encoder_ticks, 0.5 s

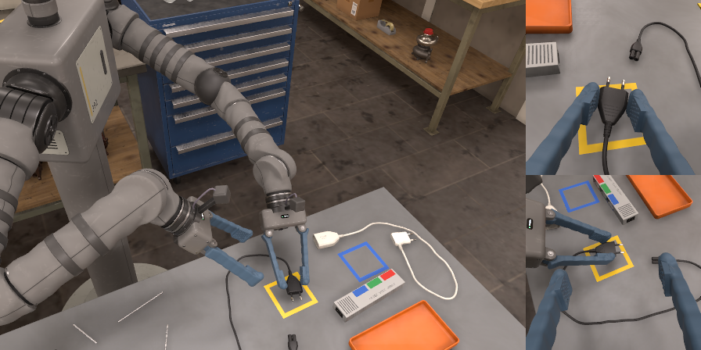R joints -15 73 21 139 -148 80 6, 481 -384 1027, 72 7 -69, 21 -97 12, 100. L joints 66 -13 -81 52 -111 40 -30, 582 -355 905, 21 -79 -58, -97 -25 0, 33. Camera 484 -916 1747, 2 73 -69, 100 2 5
1873,2881,2284,3624,360,2962,2120,100,2803,1898,1131,2644,782,2500,1703,33

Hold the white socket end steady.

2262,2912,1893,3565,374,3028,2129,60,2794,1997,1094,2894,305,2589,2267,0
